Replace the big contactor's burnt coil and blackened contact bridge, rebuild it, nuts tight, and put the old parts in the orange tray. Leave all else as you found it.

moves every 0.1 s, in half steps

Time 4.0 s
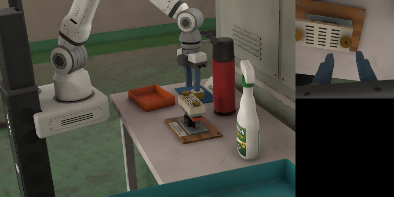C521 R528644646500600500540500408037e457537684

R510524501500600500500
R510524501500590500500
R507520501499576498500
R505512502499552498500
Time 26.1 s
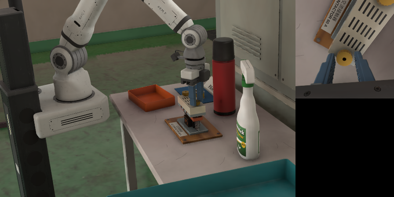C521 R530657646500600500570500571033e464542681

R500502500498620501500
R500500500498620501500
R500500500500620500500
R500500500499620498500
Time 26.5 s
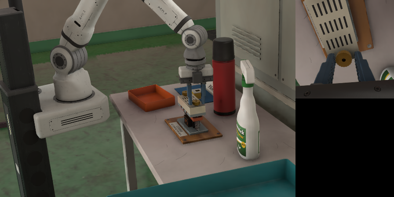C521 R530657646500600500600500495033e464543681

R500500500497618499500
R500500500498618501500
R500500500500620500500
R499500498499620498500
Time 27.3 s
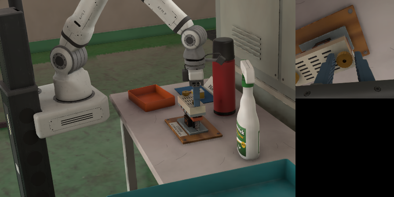C521 R530658646500600500486500401033e464543681

R498500501498530501500
hold
hold
R500500500500500500487
hold
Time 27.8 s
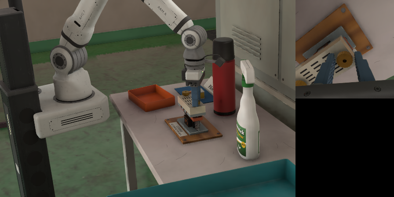C521 R530658646500600500473500404033e464543681

hold
hold
hold
hold
R500498500500492500492
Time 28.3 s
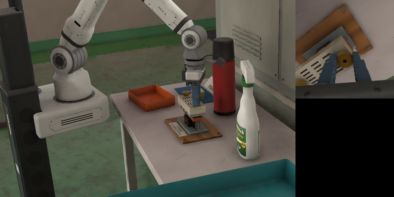C521 R530658646500600500473500404026e464543681

R500498500502452499500
R500498500502410499500
R500498500502386499500
R500498500503382501500
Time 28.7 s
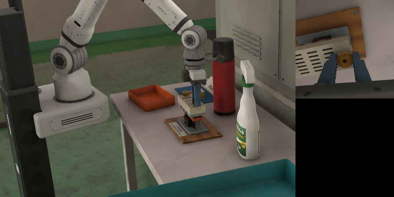C521 R530658647500600499524499403026e464542681

R501498497503380501500
R501498497503380501500
R501498497503380501500
R501498497503380501500
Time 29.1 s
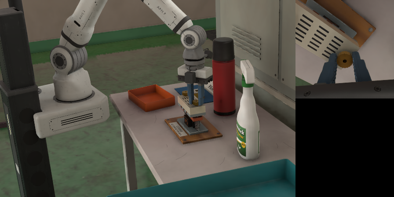C521 R530658647501600499588499453026e464542681

R501498497501380502500
R501498497501380502500
R501498497501382502500
R501498497501382502500
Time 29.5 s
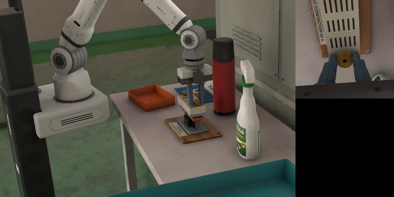C521 R530658647501600500594499534026e464542681

R503498496501380502500
R504498498501380502500
R504498498501380502500
R504498498500380500500
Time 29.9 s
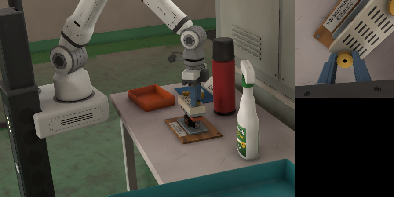C521 R530658647500600501538499593026e464542681

R504498498500380500500
R504498498500380500500
R504498498500380500500
R504498498500382500500
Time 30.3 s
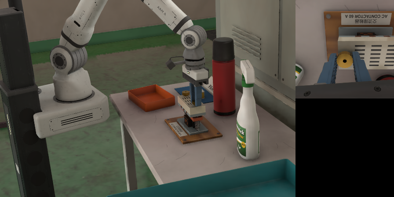C521 R530658646500600500456500590026e464542681

R504498500500382500500
R503498501500380500500
R503498501503380501500
R503496501503380501500
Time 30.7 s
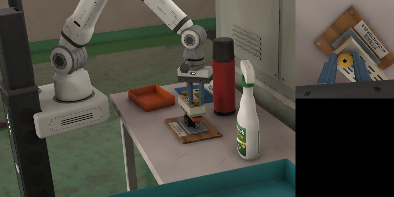C521 R530658646500600500404500528026e464542681

R503496501501380502500
R503494501501380502500
R503494501501380502500
R500494500501388502500
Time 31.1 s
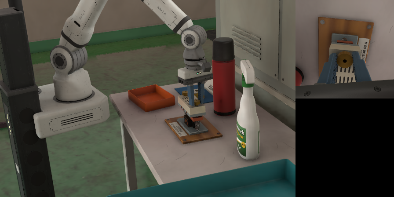C521 R530658646500600499415500447026e464542681

R500492500501428502500
R500494500501470502500
hold
hold
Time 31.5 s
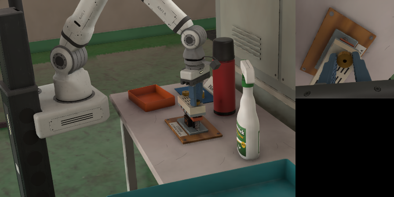C521 R530658646501600500436500423026e464542681

R500500500500500500500
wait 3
R500496500500546500510
R500494500500594500507
R500494500500618500500
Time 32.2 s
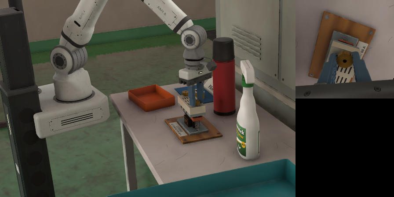C521 R530657646500600500416500445029e464542681

R500496500500620500500
R500500500500620500500
R500500500500620500500
R500500500498620501500
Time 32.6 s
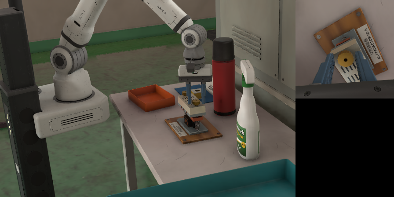C521 R530657646500600500403500526033e464542681

R500500500498620501500
R500500500500620500500
R498500501500618500500
R500500500500618500500
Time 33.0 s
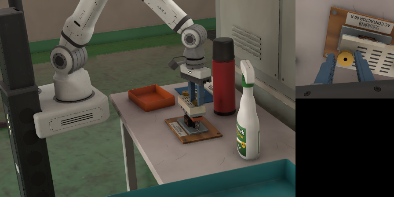C521 R530657646500600500454500589033e464542681

R500500500500620500500
R500500500500620500500
R500500500498620501500
R500500500498620501500
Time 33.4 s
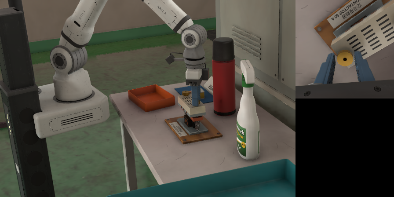C521 R530657646500600500535500593033e464542681

R500500500500620500500
R500500500499620498500
R500500500499620498500
R500500500500620500500
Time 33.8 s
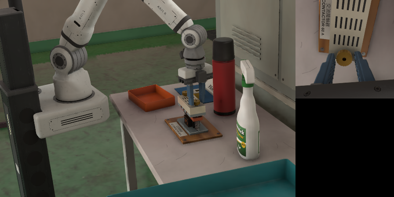C521 R530657646500600500593500536033e464542681

R500500500500620500500
R500500500498618501500
R500500500498618501500
R500498500500620500500
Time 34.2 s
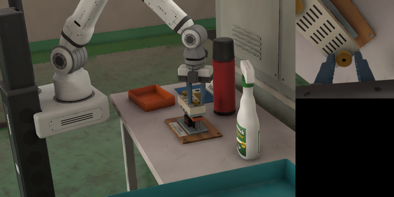C521 R530657646500600500589500455033e464542681

R500500500499620498500
R500500500499620498500
R500500500498620501500
R500500500500620500500
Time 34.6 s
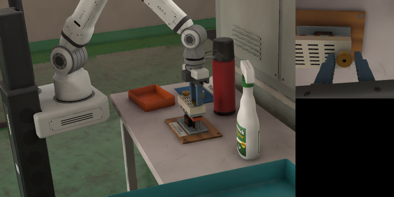C521 R530657646500600500526500403033e464542681

R500500500500612500500
R498500501500572500500
R500498500498530501500
R500500500
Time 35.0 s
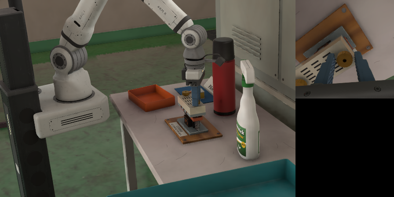C521 R530657646500600500473500404033e464542681

hold
R500500500500500500487
hold
hold
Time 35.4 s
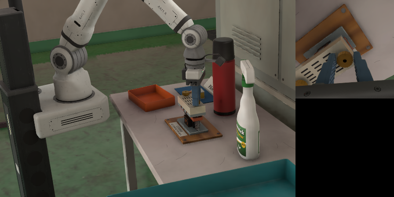C521 R530657646500600500473500404027e464542681

hold
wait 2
R500500500500492500492
R500500500502452499500
R500500500502410499500
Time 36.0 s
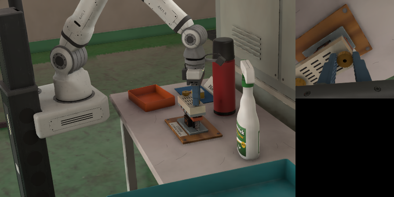C521 R530657646500600500485500401026e464542681

R499500498502386499500
R499500498502382499500
R499500498503380501500
R499500498501380502500
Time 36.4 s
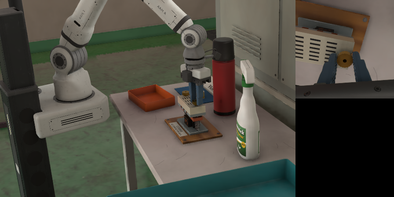C521 R530657647501600500561499421026e464542681

R499500498501380502500
R501500497501380502500
R501500497501380502500
R501498497501380502500
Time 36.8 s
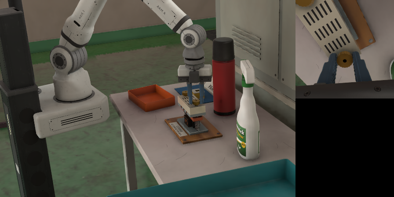C521 R530657647501600500600499493026e464542681

R503498496501382502500
R503498496501382502500
R503498496501380502500
R503498496500380500500
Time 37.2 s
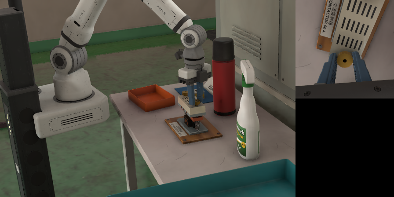C521 R529657647500600501572500569026e464542681

R503498496500380500500
R505498497500380500500
R505498497500380500500
R504498498502380499500
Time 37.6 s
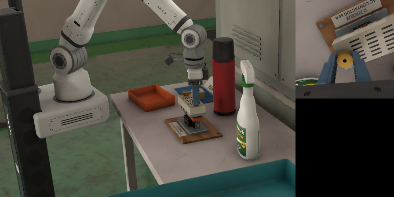C521 R529657646499600500497500600026e464542681

R504498500502380499500
R504498500502380499500
R504498500503382501500
R504498500503382501500
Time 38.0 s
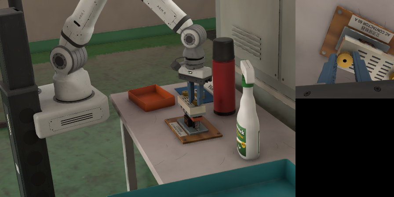C521 R529657646500600499424500565026e464542681

R503498501503380501500
R503496501503380501500
R503496501503380501500
R501496502503380501500
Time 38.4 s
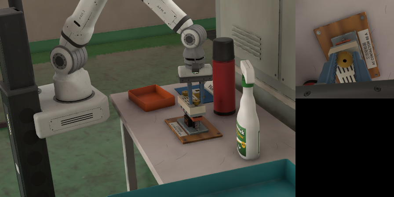C521 R530657646500600500401500487026e464542681

R501494502501380502500
R501494502501388502500
R500494500500428500500
R500500500502470499500
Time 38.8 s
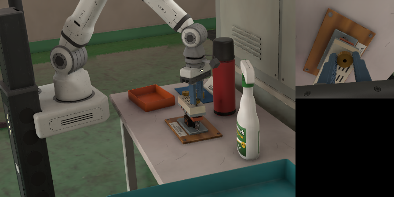C521 R530656646500600500434500425026e464542681

hold
R500500500500500500500
hold
hold
R500482500500502500500
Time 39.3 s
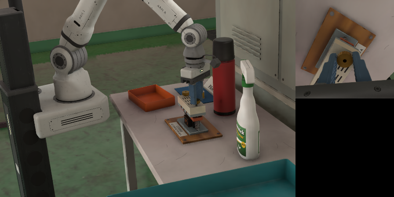C521 R530656646500600500436500423026e464542681

R500466496500510500500
R498466480500544500500
R498484462500580500500
R498504451500602500500
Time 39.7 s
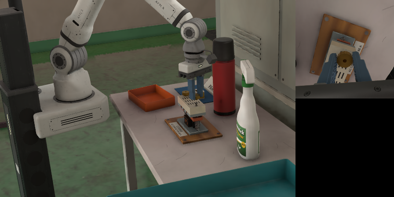C521 R530651643500600500417500444026e462541680

R498516451498606501500
R498524451498606501500
R497530454498606501500
R498534455500606500500
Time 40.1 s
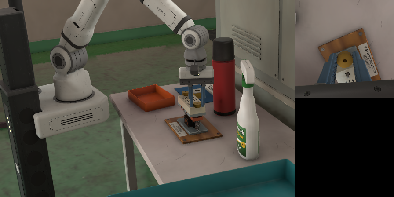C521 R529655633500600500401500515026e465545674

R498538460499606498500
R499540464497606499500
R499542469498606501500
R498546471500608500500
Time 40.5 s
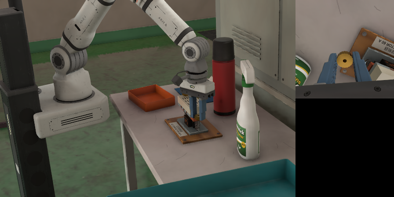C521 R529663625500600500438500578026e468550669

R497550474500608500500
R499550478498606501500
R500550484498606501500
R500552488497606499500
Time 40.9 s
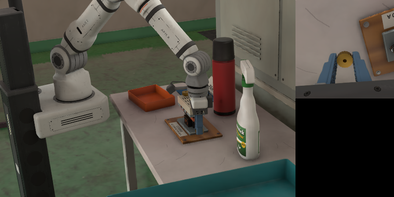C521 R529674620499600500508500600026e472556663

R498552492499600498500
R498544496500574500500
R499532498500546500500
R501518502500522500500
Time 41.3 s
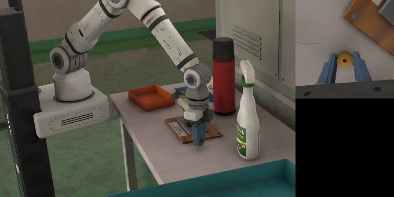C521 R529683619500600500558500582026e475561660

hold
hold
hold
R500500500
R500504500
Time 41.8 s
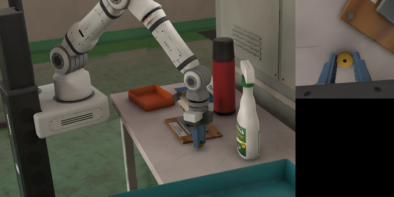C521 R529684620500600500561500580026e475561660

R500508500
R500510500
R500510500
R500510500
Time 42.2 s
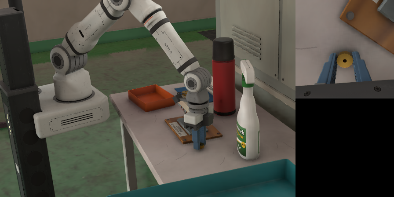C521 R529686620500600500561500580026e476562660

R499510498
R500500500
hold
hold
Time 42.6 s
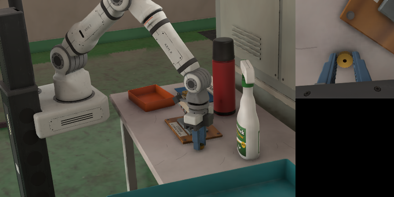C521 R529686619500600500561500580026e476562660

hold
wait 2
R498500501500500500510
R497500499500500500509
hold
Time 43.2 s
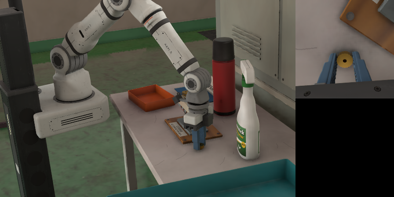C521 R529686620500600500561500580029e476562660

hold
hold
hold
R501480502500500500504
R501460502500506500500
